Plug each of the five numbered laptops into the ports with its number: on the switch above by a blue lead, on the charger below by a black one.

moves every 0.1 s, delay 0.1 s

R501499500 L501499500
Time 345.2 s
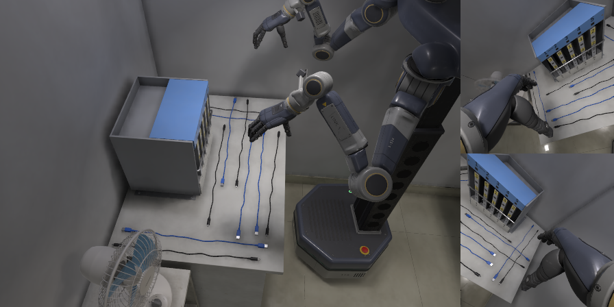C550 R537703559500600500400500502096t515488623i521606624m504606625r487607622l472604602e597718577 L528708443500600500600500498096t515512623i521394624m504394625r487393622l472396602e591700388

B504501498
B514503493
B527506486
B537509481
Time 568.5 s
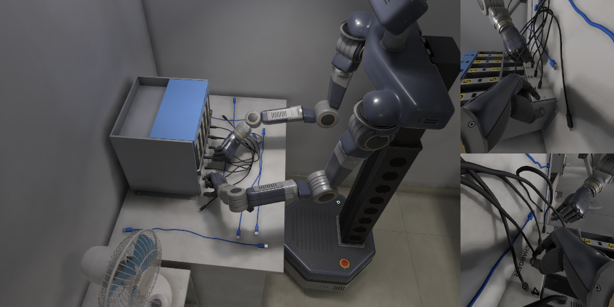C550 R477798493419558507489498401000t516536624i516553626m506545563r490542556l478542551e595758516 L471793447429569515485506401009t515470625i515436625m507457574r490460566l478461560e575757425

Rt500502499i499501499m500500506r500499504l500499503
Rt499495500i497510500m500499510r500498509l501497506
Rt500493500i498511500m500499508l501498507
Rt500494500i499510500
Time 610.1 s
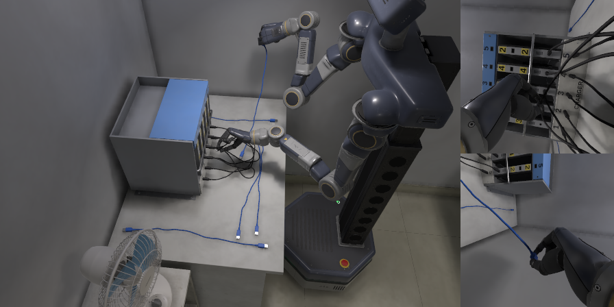C550 R532716584472568568407498464003t515534624i516559626m507545564r490543557l478541552e565747530 L485778490424554463562543435000t515463624i516441625m507455563r490457556l478458551e589760429

hold
hold
hold
hold
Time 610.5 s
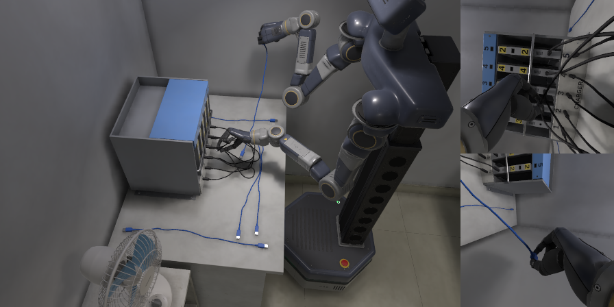C550 R532716585472568568407498464002t515534624i516559626m507544566r490542559l479541553e564746531 L485778490424554463562543435000t515463624i516441625m507455563r490457556l478458551e589760429

hold
R496489500e486489501
R492478500500501500500
R487469500500502500500e466468502
R483462502501502501500e460456490
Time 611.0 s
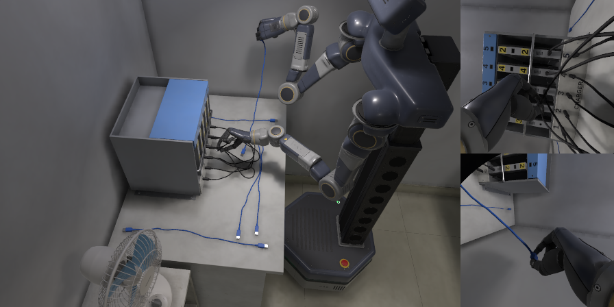C550 R529709585473568568406498465002t515534624i516559626m507544566r490542559l479541553e559742532 L485778490424554463562543435000t515463624i516441625m507455563r490457556l478458551e589760429

R483458501e458444478
R486458499e465441477
R490460498500499500500t501507498r500500501l500500501e475445483
R493465499499499500500e483453488
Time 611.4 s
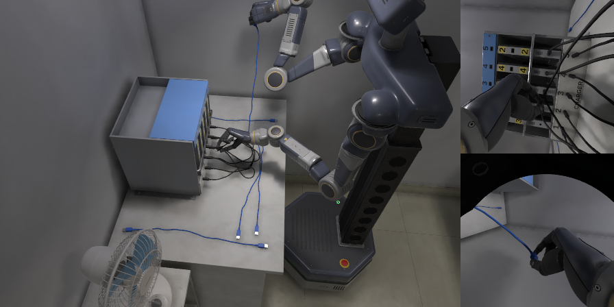C550 R521692586473567569406498465002t515534624i516559626m507544566r490542559l479541553e541718525 L485778489424554463562543435000t515463624i516441625m507455563r490457556l478458551e589760429

R495474500499499500500e490466491
R497482500500499500500e495477495
R499490499e498489497
hold
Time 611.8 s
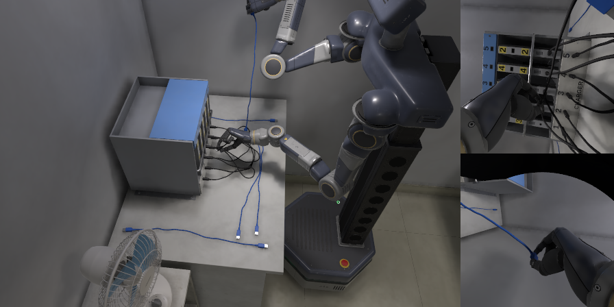C550 R519681586472568568407498464002t515534624i516559626m507544566r490542560l479541554e536702521 L485778490424554463562543435000t515463624i516441625m507455563r490457556l478458551e589760429

hold
hold
hold
hold
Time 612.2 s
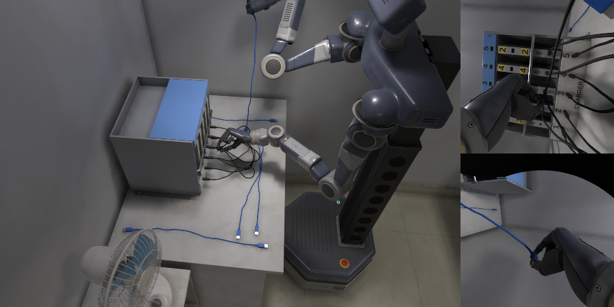C550 R519681586472568568407498464002t515534624i516559626m507544566r490542560l479541554e536701521 L485778489424554463562543435000t515463624i516441625m507455563r490457556l478458551e589760429

hold
hold
hold
hold
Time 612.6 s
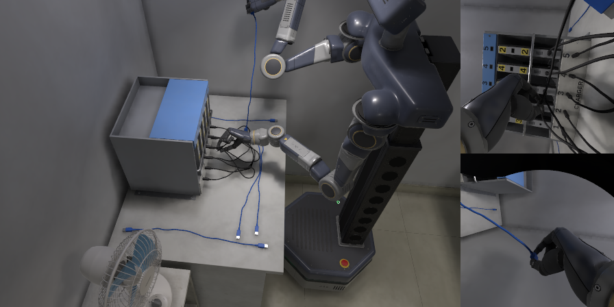C550 R519681586472568568407498464002t515534624i516559626m507544566r490542560l479541554e536701521 L485778489424554463562543435000t515463624i516441625m507455563r490457556l478458551e589760429

R501496491502498501500e501498488
R501493483505497502500e503496476
R502491478507497503500e506496470 Lt501489497i502512496
R502490475507496503500e507499469
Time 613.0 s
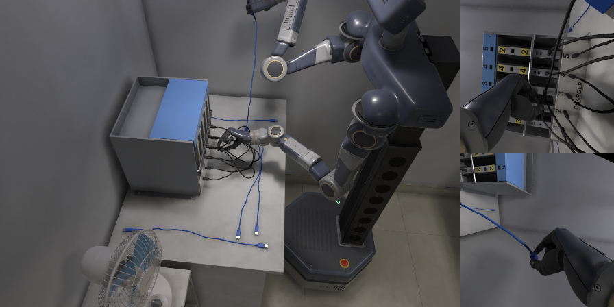C550 R519679580468563571408498460002t515534624i516559626m507544566r490542560l479541554e537700512 L485778490424554463562543435000t515463624i516441625m507455563r490457556l478458551e589760429

R501491474507496503500e510499469
R501491475507496503500e512498466
R501490474507495503500e515495463
R501490472507495503500e519495461
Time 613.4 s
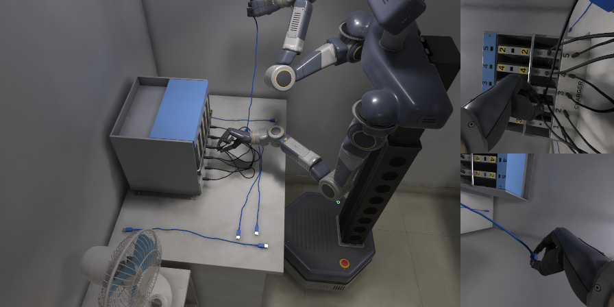C550 R518675570461554574411498455002t515534624i516559626m507544566r490542560l479541554e540699502 L485778489424554463562543435000t515463624i516442625m507455563r490457556l478458551e589760429

R501491471506495503500e523496459
R501491470506495504500e526497464
R500491470505494503500e522503472
R500492469504494503500e519509481
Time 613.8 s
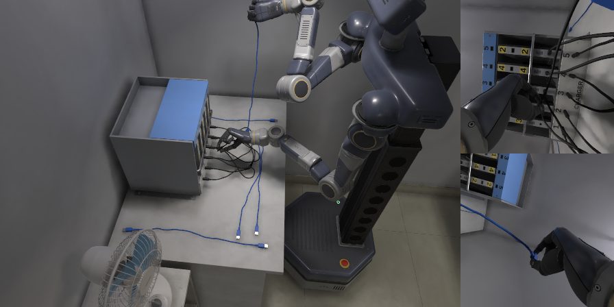C550 R518671557452545576415498447002t515534624i516559626m507544566r490542560l479541554e550697484 L485778489424554463562543435000t515463624i516442625m507455563r490457556l478458551e589760429

R500493466504493503500e518514485
R500493462503492502500e518515485
R499494461502492502500e520513485
R499495461502492502500
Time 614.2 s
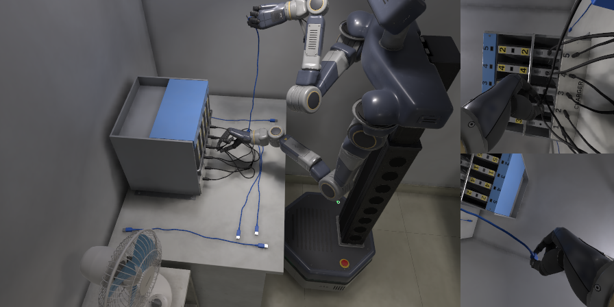C550 R517667541443539572421498438002t515534624i516559626m507544566r490542560l479541554e559702476 L485778489424554463562543435000t515463624i516442625m507455563r490457556l478458551e589760429

R500494464503493502500
R500493470502494502500
R500493478502495502500
R500491486502497503500
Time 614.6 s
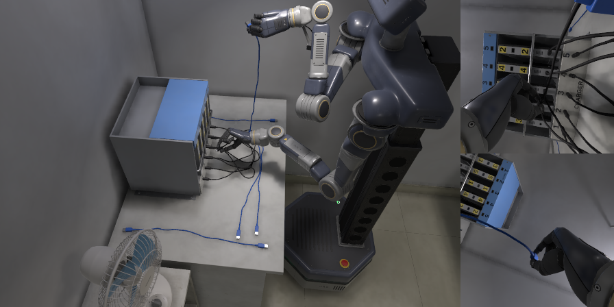C550 R516665526434534567428498431002t515534624i516559626m507544566r490542560l479541554e566707472 L485778489424554463562543435000t515463624i516442625m507455563r490457556l478458551e589760429

R501488493503498503500
R502484498503499503500e499492497
R502479501503500504500e497488497
R502476500503500504500
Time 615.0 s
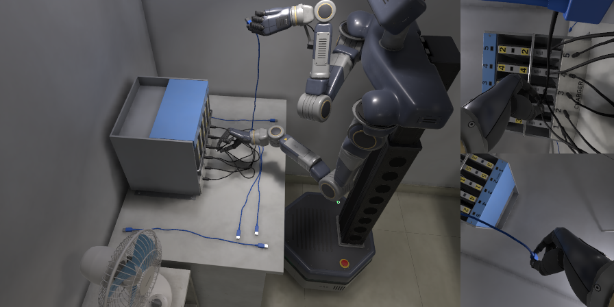C550 R516658523431528567430498429002t515534624i516559626m507544566r490542560l479541554e567706471 L485778489424554463562543435000t515463624i516442625m507455563r490457556l478458551e589760429

R501475500503500503500
R501477501503500503500
R502486501
R502495500501500501500
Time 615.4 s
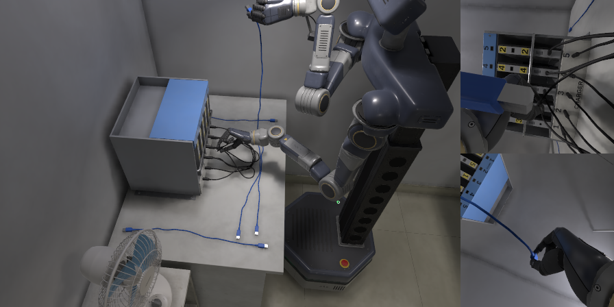C550 R516648523430522568430498429002t515534624i516559626m507544566r490542560l479541554e564698471 L485778489424554463562543435000t515463624i516442625m507455563r490457556l478458551e589760429

hold
hold
hold
hold
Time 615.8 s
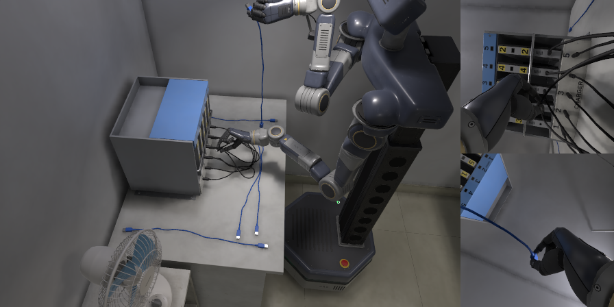C550 R516648523430521569430498429002t515534624i516559626m507544566r490542560l479541554e564698471 L485778489424554463562543435000t515463624i516442625m507455563r490457556l478458551e589760429

R501500501
R502500501
R502500501
hold
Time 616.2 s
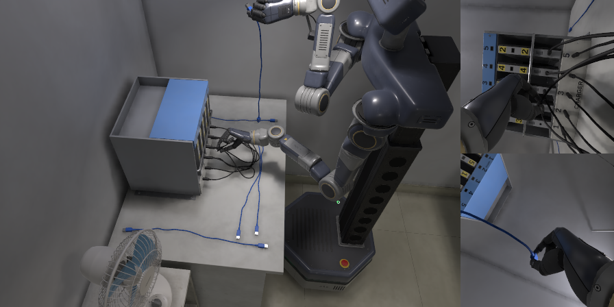C550 R516648523430521569430498429002t515534624i516559626m507544566r490542560l479541554e564698471 L485778489424554463562543435000t515463624i516442625m507455563r490457556l478458551e589760429

hold
hold
hold
hold
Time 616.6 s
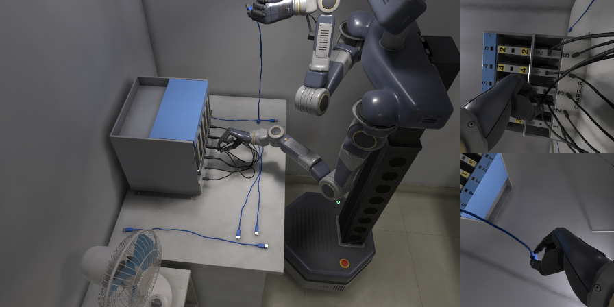C550 R516648523430521568430498429002t515534624i516559626m507544566r490542560l479541554e564698471 L485778489424554463562543435000t515463624i516442625m507455563r490457556l478458551e589760429

hold
hold
hold
hold
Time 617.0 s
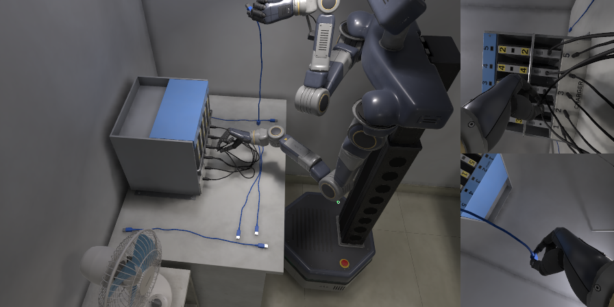C550 R516648523430521568430498429002t515534624i516559626m507544566r490542560l479541554e564698471 L485778489424554463562543435000t515463624i516442625m507455563r490457556l478458551e589760429

hold
hold
hold
hold
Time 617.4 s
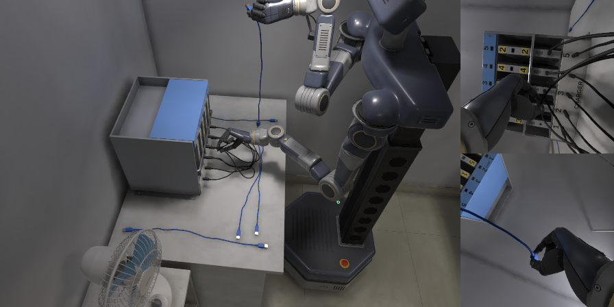C550 R516648523430521568430498429002t515534624i516559626m507544566r490542560l479541554e564698471 L485778489424554463562543435000t515463624i516442625m507455563r490457556l478458551e589760429

hold
hold
hold
hold
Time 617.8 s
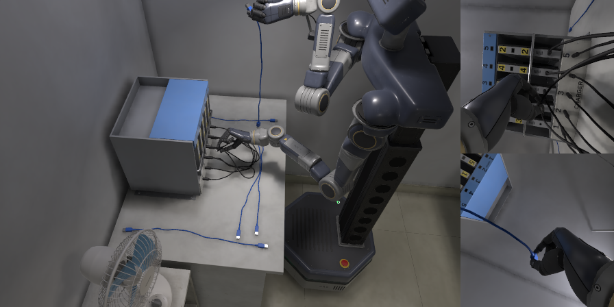C550 R516648523430521568430498429002t515534624i516559626m507544566r490542560l479541554e564698471 L485778489424554463562543435000t515463624i516442625m507455563r490457556l478458551e589760429

hold
hold
hold
hold
